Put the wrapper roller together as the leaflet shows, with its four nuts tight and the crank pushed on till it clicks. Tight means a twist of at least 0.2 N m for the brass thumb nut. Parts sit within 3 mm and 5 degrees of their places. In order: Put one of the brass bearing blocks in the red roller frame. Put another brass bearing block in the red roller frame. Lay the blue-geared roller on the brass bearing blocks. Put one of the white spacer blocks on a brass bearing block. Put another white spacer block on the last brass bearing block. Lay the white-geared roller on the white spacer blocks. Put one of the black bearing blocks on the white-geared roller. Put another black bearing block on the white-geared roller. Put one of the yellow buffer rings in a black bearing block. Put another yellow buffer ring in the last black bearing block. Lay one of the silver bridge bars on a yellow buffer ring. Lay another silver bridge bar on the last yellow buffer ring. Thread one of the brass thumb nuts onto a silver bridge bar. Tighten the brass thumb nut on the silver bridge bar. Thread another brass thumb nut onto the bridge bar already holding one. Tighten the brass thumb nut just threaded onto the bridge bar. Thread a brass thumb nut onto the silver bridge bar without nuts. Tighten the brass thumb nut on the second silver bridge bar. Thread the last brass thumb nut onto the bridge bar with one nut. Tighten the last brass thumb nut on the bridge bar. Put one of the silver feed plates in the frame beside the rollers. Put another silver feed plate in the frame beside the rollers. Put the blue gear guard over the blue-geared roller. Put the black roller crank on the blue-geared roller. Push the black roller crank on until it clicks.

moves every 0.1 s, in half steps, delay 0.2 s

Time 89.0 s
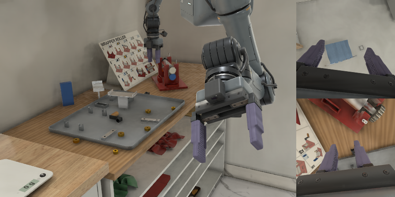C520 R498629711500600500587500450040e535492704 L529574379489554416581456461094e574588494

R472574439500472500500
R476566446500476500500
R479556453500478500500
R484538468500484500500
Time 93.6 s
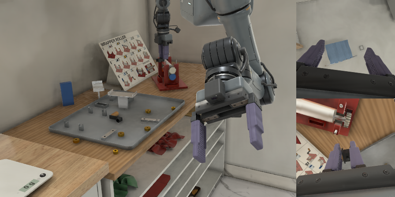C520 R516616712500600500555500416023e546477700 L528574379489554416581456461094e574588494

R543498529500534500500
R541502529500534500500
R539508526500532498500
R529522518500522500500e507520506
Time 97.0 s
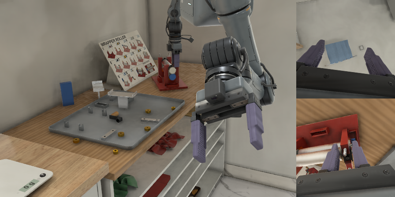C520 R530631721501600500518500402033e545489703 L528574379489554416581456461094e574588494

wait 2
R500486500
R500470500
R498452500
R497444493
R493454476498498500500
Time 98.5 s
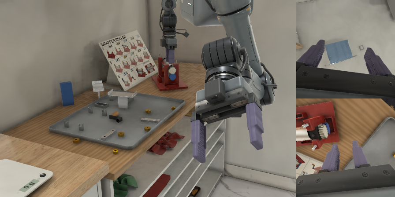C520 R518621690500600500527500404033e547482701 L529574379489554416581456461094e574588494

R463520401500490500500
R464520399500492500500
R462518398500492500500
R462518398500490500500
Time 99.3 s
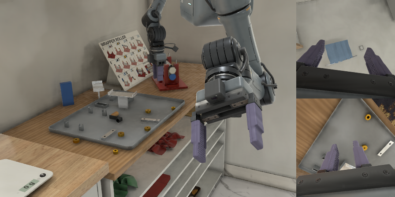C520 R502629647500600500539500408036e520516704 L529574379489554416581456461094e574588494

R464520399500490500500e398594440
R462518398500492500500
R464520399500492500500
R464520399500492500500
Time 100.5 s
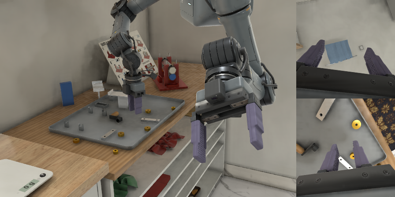C520 R477642580500600500557500418036e465550646 L529574379489554416581456461094e574588494

R464518399500492502500
R464518399500492502500
R463516401498492500500e498498400
R467514414498492500500
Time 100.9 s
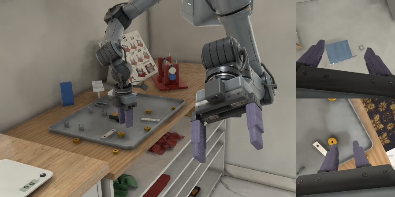C520 R468646554500600500563500422036e463553623 L529574379489554416581456461094e574588494

R473512431500492502500
R485514456
R492512478
R497508493
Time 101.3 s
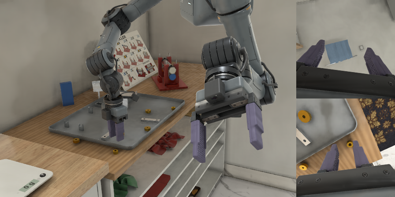C520 R462649539500600500567500425036e464552606 L528574379489554416581456461094e575588494

hold
R500500500
hold
R498502502
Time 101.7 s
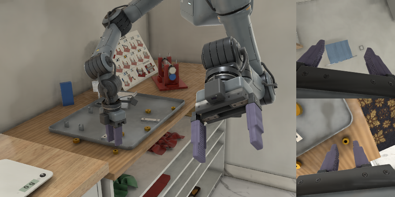C520 R462650538500600500567500425036e465552605 L529574379489554416581456461094e574588494

R500510500
R500520500
R500532500
R500538500
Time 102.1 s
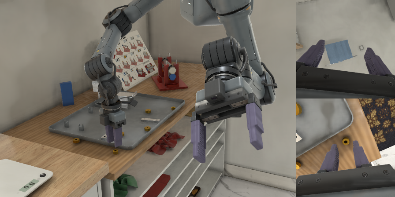C520 R461654538500600500567500425036e465553605 L529574379489554416581456461094e574588494

R500534500
R500524500
R500512500
R500504500
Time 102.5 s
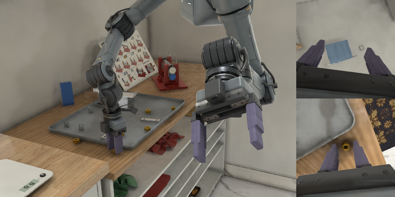C520 R461660538500600500567500425036e468556603 L528574379489554416581456461094e574588494

hold
R500500500500500500465
hold
hold
hold
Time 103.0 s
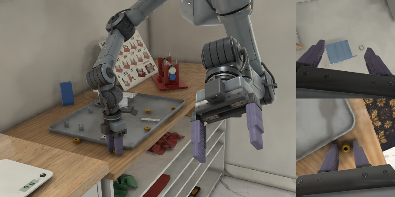C520 R461660538500600500567500425021e468557603 L528574379489554416581456461094e574588494

hold
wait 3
R500488500
R500472502
R501456504
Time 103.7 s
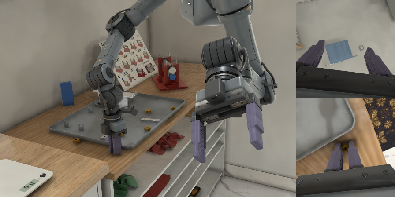C520 R461659538500600500567500425017e468556603 L529574379489554416581456461094e574588494

R504446511e478476520
R508454528500502498500
R517468548500504498500
R526480573500506500500
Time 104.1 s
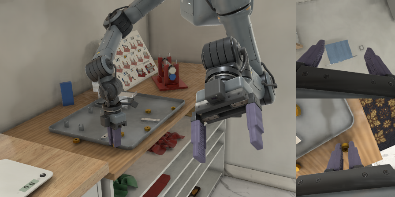C520 R462649541500600500566500425017e464552609 L528574379489554416581456461094e574588494

R532484590500508500500
R533484597500508498500e499490596
R533482599500508498500e492470588
R535482599500508500500e498468589
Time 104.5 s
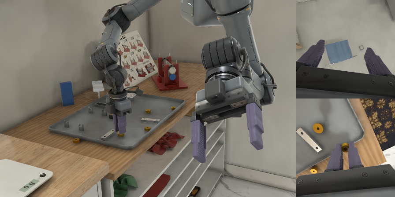C520 R468645556500600499562500422017e463551628 L528574379489554416581456461094e574588494

R534484601500508500500e511476594
R534484601500510498500
R535482599500510498500
R535482599502508500500
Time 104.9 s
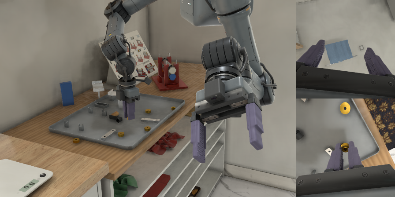C520 R476641581500600499556499417017e465545650 L528574379489554416581456461094e574588494

R533484599502508500500
R535484599500508500500
R535484599500508498500
R534484601500508500500
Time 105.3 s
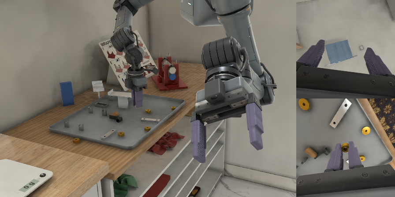C520 R484637604500600500551500414017e476540672 L528574379489554416581456461094e574588494

R533482599500508500500
R535482599500508500500
R533482599500510500500
R535482599500510500500
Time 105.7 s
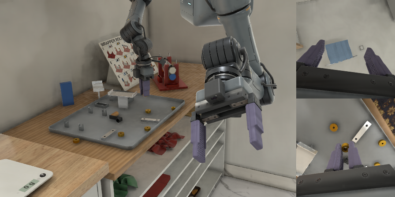C520 R491633626500600500546500411017e496529693 L528574379489554416581456461094e574588494

R535482599500508500500
R532484601500508500500
R533484599500508500500
R535482599500508500500
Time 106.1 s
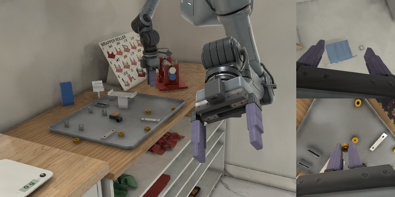C520 R499629648500600500539500408017e522514704 L528574379489554416581456461094e574588494

R534482601500510500500e600436500
R532482601500510500500e591442492
R533482599500508502500e579448486
R535484599500508500500e569454483
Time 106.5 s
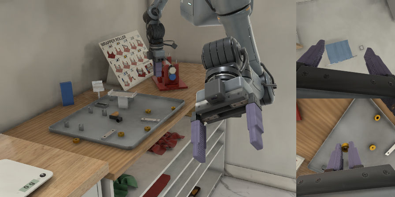C520 R506625670500600500533500405017e544499705 L529574379489554416581456461094e574588494

R535482599500508500500e559462481
R533482599500508500500e551466482
R532482601500510500500
R533482599500510500500
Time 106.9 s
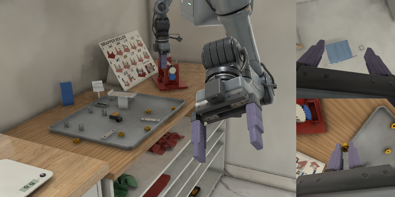C520 R514621693500600500527500404017e557490701 L528574379489554416581456461094e574588494

R533484597500508500500
R529488586502506500500
R523496568502506500500
R515516544
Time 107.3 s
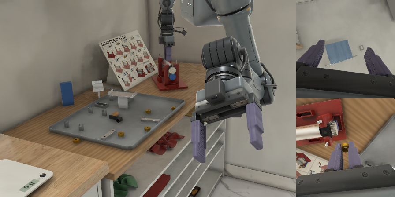C520 R521617711500600499521499402017e561486698 L528574379489554416581456461094e574588494

R509536524500502498500e487528512
R502538511
R499530504
R500518500
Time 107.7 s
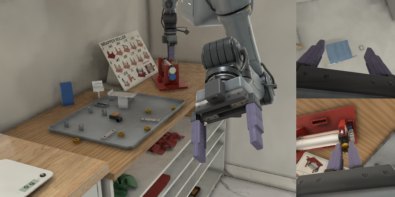C520 R524623720500600500519500402017e559490700 L528574379489554416581456461094e574588494

hold
R500500500
hold
hold
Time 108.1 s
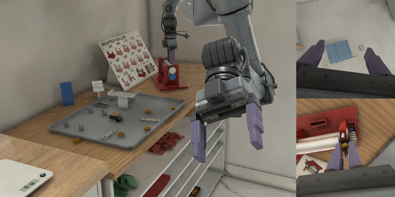C520 R524625720500600500519500402017e558491701 L528574379489554416581456461094e574588494

R500504500500502502500
R500508500
R502512500
R500514500
R500514500
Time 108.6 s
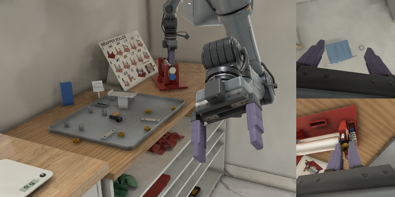C520 R524627720500600500518500402017e557492701 L529574379489554416581456461094e574588494

R500512500
hold
hold
R500500500
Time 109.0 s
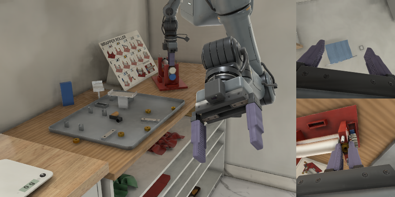C520 R524629720499600500518500402017e556494702 L528574379489554416581456461094e574588494

hold
R500500500500500500514
R500500500500500500510
hold
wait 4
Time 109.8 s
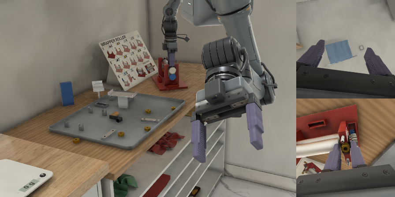C520 R524629720499600500518500402027e556494702 L528574379489554416581456461094e574588494

hold
R500488500
R500472500
R501456496
R500450490500502500500
R500460471500508500500
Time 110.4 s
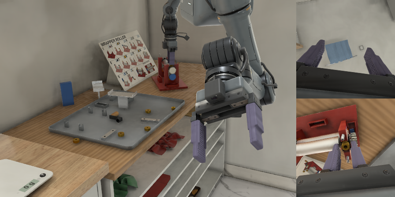C520 R524625720499600500518500402027e559490700 L528574379489554416581456461094e574588494

R498478451498512500500
R496500428498518500500
R496518411500522500508e510514500
R493532403500522500500e499526506 Le496502501
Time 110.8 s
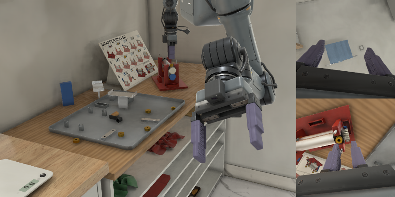C520 R523618710500600500509500400027e563486698 L528574379489554416581456461094e574588494

R496540401500524500500e483532513
R496544401500524500500e468536518
R495544403500522500500e459542520
R495542403498524500500e438542522
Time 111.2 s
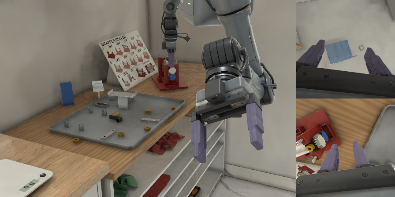C520 R522625691499600500493500400035e560493701 L528574379489554416581456461094e574588494

R495542405498524500500e405540523
R497542405500522500500e382548519
R495544403500522500500e381566510
R496544399498524500500
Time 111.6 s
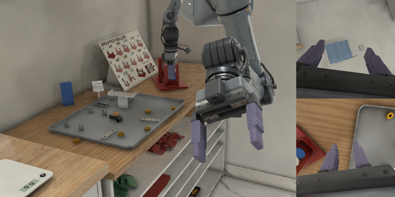C520 R521636667500600500473500404035e540503705 L529574379489554416581456461094e574588494

R496542401500524500500
R496538411500522500500
R497534424500518500500
R499524447500512500500e463556480
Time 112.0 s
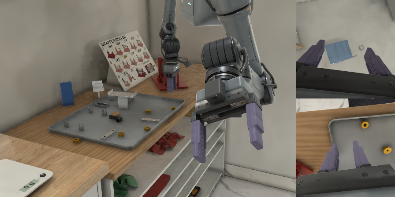C520 R520645647500600500458500409035e519521703 L529574379489554416581456461094e574588494

R499514467498508500500
R500506488
hold
hold
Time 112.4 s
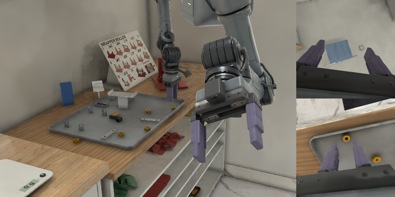C520 R520650637500600499450499414035e513530700 L529574379489554416581456461094e574588494

hold
R502510498502500498500
R505520497
R505532495
